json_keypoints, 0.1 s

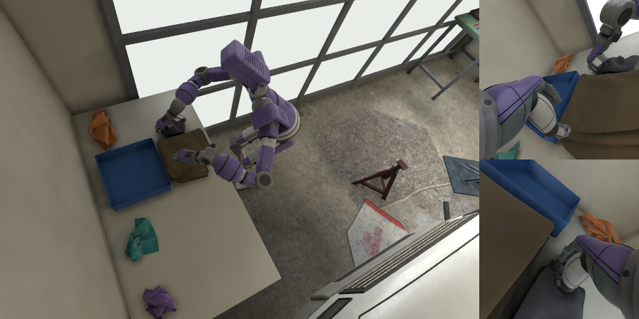R 611 -24 16, -3 -1 -100, 96 27 -3, 19, tips 16 34 122, 21 66 124, 4 70 124, -13 69 122. L 526 265 164, 15 -8 -99, -85 50 -17, 51, tips 15 -14 124, 21 -80 126, 4 -80 126, -12 -81 122. Base. Camera 562 938 1469, -22 -43 -87, -97 21 15
{"right": {"points": [614.8, -22.7, 136.2, 592.1, -29.1, 17.0, 629.8, -18.4, 15.7], "thumb": [15.8, 33.7, 121.9], "index": [20.9, 65.9, 124.1], "middle": [4.0, 69.6, 124.3], "ring": [-12.7, 69.1, 122.0]}, "left": {"points": [507.9, 275.2, 282.2, 495.3, 283.1, 157.9, 556.1, 247.4, 170.0], "thumb": [15.2, -13.5, 124.2], "index": [21.0, -80.1, 125.7], "middle": [3.8, -79.9, 125.5], "ring": [-12.4, -80.6, 121.7]}, "base": [0.0, 0.0, 0.000]}

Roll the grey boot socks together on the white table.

{"right": {"points": [614.7, -22.8, 132.9, 601.4, -26.7, 13.3, 620.7, -21.2, 12.7], "thumb": [17.1, 48.9, 116.5], "index": [20.9, 56.5, 121.7], "middle": [4.0, 63.2, 122.7], "ring": [-12.7, 65.2, 122.0]}, "left": {"points": [508.4, 275.3, 282.0, 495.7, 283.2, 157.7, 556.7, 247.4, 169.8], "thumb": [15.4, -13.4, 124.2], "index": [21.0, -79.6, 125.7], "middle": [3.8, -79.3, 125.5], "ring": [-12.4, -79.9, 121.7]}}
